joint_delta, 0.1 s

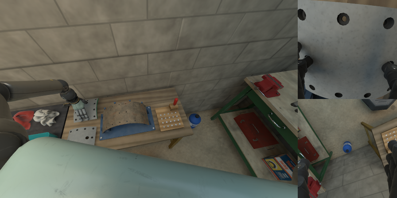R joints 134 -11 93 115 75 41 72, 359 -488 1361, 0 0 -100, 0 100 0, 126, tips 0 -75 145, 23 74 147, 0 74 147, -23 74 147. L joints 73 66 -121 70 -42 6 -58, 441 588 874, 3 3 -100, 92 39 4, 109, tips 0 64 145, 23 -80 144, 0 -62 146, -23 -80 144. Torso joints 934. Base. Head 10 56. Camera 127 17 1648, 55 9 -83, 17 -98 0

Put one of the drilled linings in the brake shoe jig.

R499501501500499499499500 L584538507605402448470485t500461500i500502501m500560492r500502501 B500500500 E499500
